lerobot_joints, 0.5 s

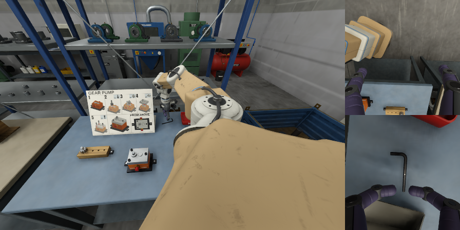R joints 86 64 -125 40 -61 28 -57, 310 -678 49, 0 0 -100, -66 75 1, 19, tips 0 -18 130, 0 18 131. L joints 137 23 -123 96 -74 40 7, 398 234 331, 1 0 -100, 87 50 1, 126, tips 0 75 146, 0 -74 147. Torso joints 597. Base. Head -70 40. Camera 46 -83 617, 26 -72 -64, -94 -34 0
{"right_j1.pos": 85.5, "right_j2.pos": 63.7, "right_j3.pos": -124.9, "right_j4.pos": 39.6, "right_j5.pos": -60.9, "right_j6.pos": 27.7, "right_j7.pos": -57.5, "right_grip.pos": 15, "right_thumb_x.pos": 0.0, "right_thumb_y.pos": -18.1, "right_thumb_z.pos": 130.0, "right_index_x.pos": 0.0, "right_index_y.pos": 17.5, "right_index_z.pos": 130.8, "left_j1.pos": 137.1, "left_j2.pos": 22.8, "left_j3.pos": -122.5, "left_j4.pos": 96.2, "left_j5.pos": -74.2, "left_j6.pos": 40.4, "left_j7.pos": 6.6, "left_grip.pos": 100, "left_thumb_x.pos": 0.0, "left_thumb_y.pos": 74.6, "left_thumb_z.pos": 146.0, "left_index_x.pos": 0.0, "left_index_y.pos": -74.1, "left_index_z.pos": 146.5, "t1.pos": 597.1, "forward.pos": 0.0, "left.pos": 0.0, "turn_left.pos": 0.0, "pan.pos": -70.0, "tilt.pos": 39.5}

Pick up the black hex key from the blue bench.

{"right_j1.pos": 80.8, "right_j2.pos": 62.6, "right_j3.pos": -123.6, "right_j4.pos": 38.7, "right_j5.pos": -57.3, "right_j6.pos": 28.4, "right_j7.pos": -55.5, "right_grip.pos": 15, "right_thumb_x.pos": 0.0, "right_thumb_y.pos": -17.8, "right_thumb_z.pos": 130.6, "right_index_x.pos": 0.0, "right_index_y.pos": 17.1, "right_index_z.pos": 131.0, "left_j1.pos": 137.1, "left_j2.pos": 22.8, "left_j3.pos": -122.5, "left_j4.pos": 96.2, "left_j5.pos": -74.2, "left_j6.pos": 40.4, "left_j7.pos": 6.6, "left_grip.pos": 100, "left_thumb_x.pos": 0.0, "left_thumb_y.pos": 74.6, "left_thumb_z.pos": 146.0, "left_index_x.pos": 0.0, "left_index_y.pos": -74.1, "left_index_z.pos": 146.5, "t1.pos": 597.1, "forward.pos": 0.0, "left.pos": 0.0, "turn_left.pos": 0.0, "pan.pos": -70.0, "tilt.pos": 39.6}
